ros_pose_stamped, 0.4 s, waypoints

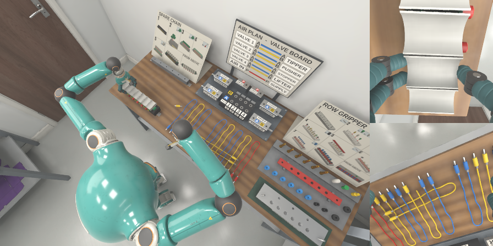R 372 11 1088, 0 0 -100, 0 100 0, 126, tips 0 -75 146, 12 74 147, -12 74 147. L 270 562 938, 1 1 -100, -95 -31 -1, 53, tips 0 37 145, 12 -33 146, -12 -33 147. Base. Camera 305 -184 1905, 14 34 -93, 86 -51 -6
right_pose: {position: {x: 0.3719, y: 0.0109, z: 1.0878}, orientation: {x: 0.001, y: 1.000, z: 0.000, w: 0.000}}
right_gripper: {position: 0.1261}
right_thumb: {thumb_x: 0.0000, thumb_y: -0.0749, thumb_z: 0.1456}
right_index: {index_x: 0.0115, index_y: 0.0736, index_z: 0.1467}
right_middle: {middle_x: -0.0115, middle_y: 0.0736, middle_z: 0.1467}
left_pose: {position: {x: 0.2702, y: 0.5619, z: 0.9383}, orientation: {x: -0.809, y: 0.587, z: 0.001, w: 0.007}}
left_gripper: {position: 0.0527}
left_thumb: {thumb_x: 0.0000, thumb_y: 0.0366, thumb_z: 0.1455}
left_index: {index_x: 0.0115, index_y: -0.0334, index_z: 0.1464}
left_middle: {middle_x: -0.0115, middle_y: -0.0330, middle_z: 0.1465}
base: {forward: 0.0000, left: 0.0000, turn_left: 0.000}

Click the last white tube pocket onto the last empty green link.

right_pose: {position: {x: 0.3719, y: 0.0108, z: 1.0876}, orientation: {x: 0.001, y: 1.000, z: 0.000, w: 0.000}}
left_pose: {position: {x: 0.2702, y: 0.5618, z: 0.9444}, orientation: {x: -0.809, y: 0.587, z: 0.001, w: 0.006}}
left_gripper: {position: 0.0658}
left_thumb: {thumb_x: 0.0000, thumb_y: 0.0438, thumb_z: 0.1456}
left_index: {index_x: 0.0115, index_y: -0.0416, index_z: 0.1464}
left_middle: {middle_x: -0.0115, middle_y: -0.0411, middle_z: 0.1466}
